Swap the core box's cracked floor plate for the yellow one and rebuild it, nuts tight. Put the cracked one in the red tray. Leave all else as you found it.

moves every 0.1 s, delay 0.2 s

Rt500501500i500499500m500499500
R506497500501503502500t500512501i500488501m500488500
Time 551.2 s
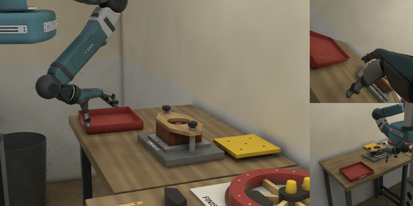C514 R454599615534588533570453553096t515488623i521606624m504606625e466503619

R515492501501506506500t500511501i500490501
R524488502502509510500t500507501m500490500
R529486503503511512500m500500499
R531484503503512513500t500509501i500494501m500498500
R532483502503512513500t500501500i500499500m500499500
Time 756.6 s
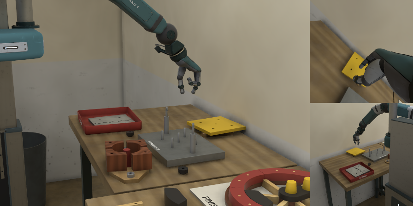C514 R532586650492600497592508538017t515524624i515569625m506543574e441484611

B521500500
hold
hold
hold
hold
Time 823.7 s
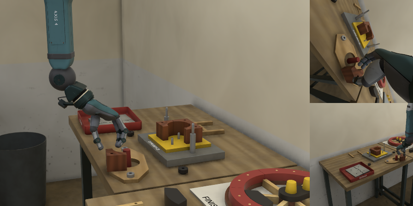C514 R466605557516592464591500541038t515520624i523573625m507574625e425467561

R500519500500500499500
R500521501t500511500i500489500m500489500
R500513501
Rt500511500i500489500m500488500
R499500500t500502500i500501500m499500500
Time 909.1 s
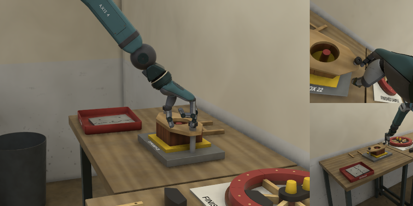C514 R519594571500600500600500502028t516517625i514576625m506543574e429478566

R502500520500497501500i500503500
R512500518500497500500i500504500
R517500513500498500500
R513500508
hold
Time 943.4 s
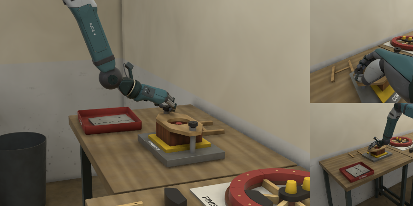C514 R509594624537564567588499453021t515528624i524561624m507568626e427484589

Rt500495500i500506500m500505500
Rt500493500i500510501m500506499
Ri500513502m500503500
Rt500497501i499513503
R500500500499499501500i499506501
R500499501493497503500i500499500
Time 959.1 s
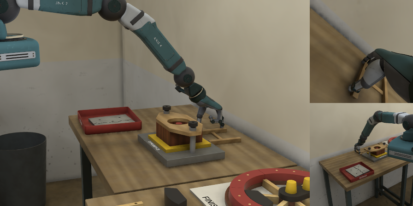C514 R553621645500600500596500527054t516499625i515594626m506544574e465507617

R514500468495499499500
R514500468495499498500
R515500468495499498500
R515500468495499498500
R514500469495498498500
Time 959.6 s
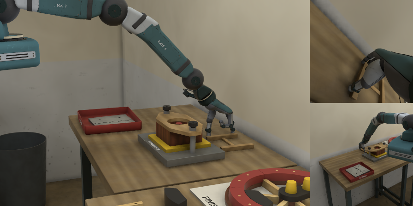C514 R560622629503600492595500530054t516499625i515594626m506544574e467511609

R512500471496499499500
R511500475496499499500
R509499480497499499500
R506500486498499499500
R504500492
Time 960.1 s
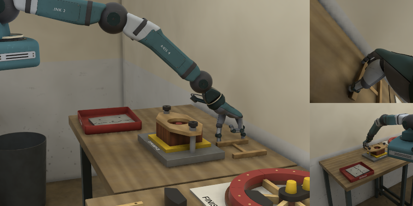C514 R567621614505599485595500532054t516499625i515594626m506544574e467517602

hold
R500500499
hold
R500500500500500500500
hold
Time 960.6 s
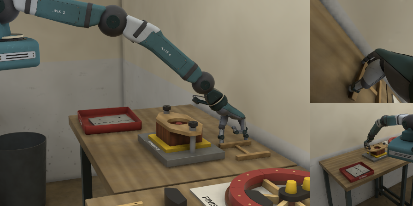C514 R568622611506598483595500532054t516499625i515594626m506544574e467519600

R500500500
R499499501
R498495504
R498490507501500500500
R498482506
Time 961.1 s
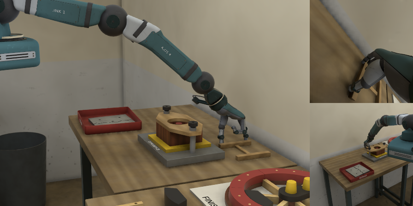C514 R568621612506598483595500532054t516499625i515594626m506544574e467518600

R499474503
R500461501
R499451501
R499444501
R497443501
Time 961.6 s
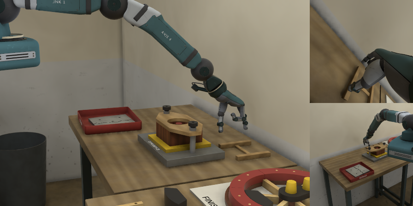C514 R568608614506599484595499532054t516499625i515594626m506544574e468505602

R490445500501501501500
R481449499502502501500
R468458497502503501500
R457468496503504501500
R449479495503505502500
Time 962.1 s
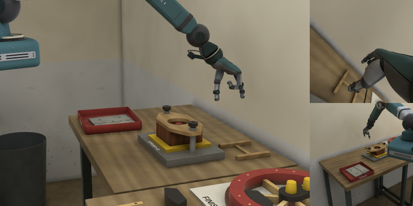C514 R562580614506599486595499531054t516499625i515594626m506544574e464478601

R446486494504505502500
R445490494504505502500
R444491494504505502500
R444491494504506502500
R444491494504506502500
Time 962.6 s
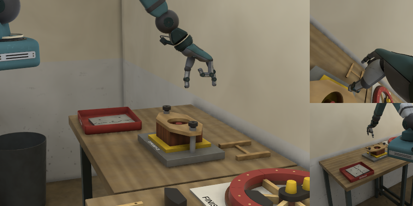C514 R536570612503600492597499523054t516499625i515594626m506544574e450454600

R445490494504505502500
R446491494503505502500
R452492494503505502500
R462494496503504501500
R478497498
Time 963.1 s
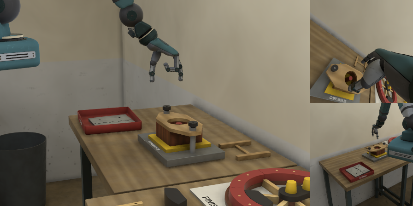C514 R507565609501600498599499513054t516499625i515594626m506544574e435438598

hold
hold
hold
hold
hold
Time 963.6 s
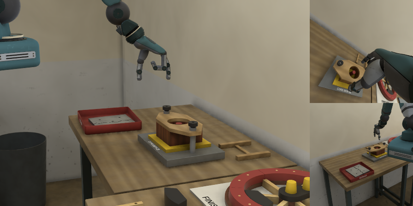C514 R499564608500600500599500511054t516499625i515594626m506544574e429434597

hold
hold
hold
hold
hold
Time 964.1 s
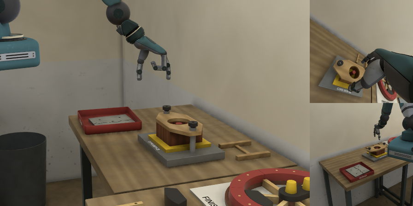C514 R499564608500600500599500511054t516499625i515594626m506544574e429434597

hold
hold
hold
hold
hold
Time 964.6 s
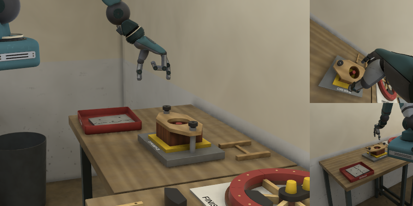C514 R499564608500600500599500511054t516499625i515594626m506544574e429434597

done
